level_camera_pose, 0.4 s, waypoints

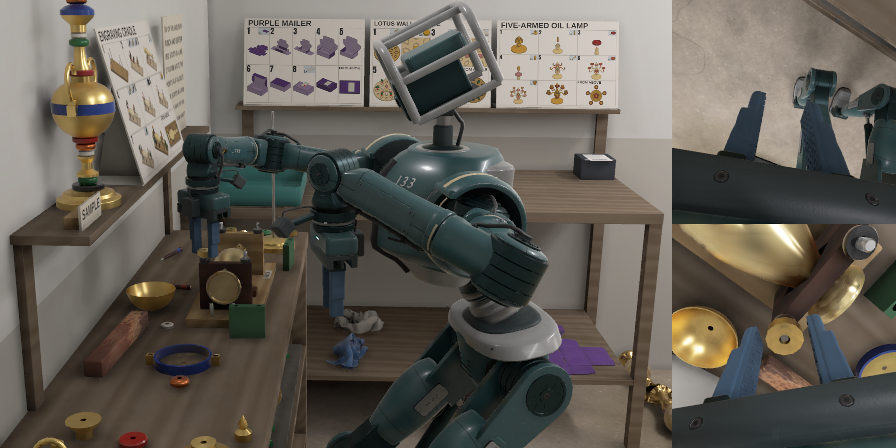R -265 522 1774, 0 100 0, 77 0 -64, 39. L -1 470 1304, 1 100 0, -24 0 97, 32. Base. Camera 1420, 0 25 97, 100 -1 0
R434630693500600500577500436039 L500617576501600500476500597032 B500500500

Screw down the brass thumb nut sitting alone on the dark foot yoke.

R434630693500600500579500438000
